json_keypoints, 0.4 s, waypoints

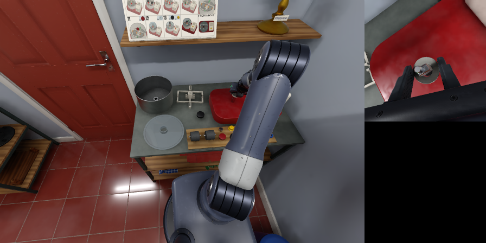R 620 -261 153, 51 -17 -84, -33 -95 -1, 42. Base. Camera 13 145 773, 57 -6 -82, -11 -99 0
{"arm": {"points": [559.2, -240.6, 254.3, 630.5, -231.6, 153.4, 610.4, -289.9, 152.8]}, "base": [0.0, 0.0, 0.000]}

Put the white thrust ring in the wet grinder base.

{"arm": {"points": [558.7, -241.9, 250.0, 628.3, -237.8, 149.0, 611.6, -286.3, 148.5]}}
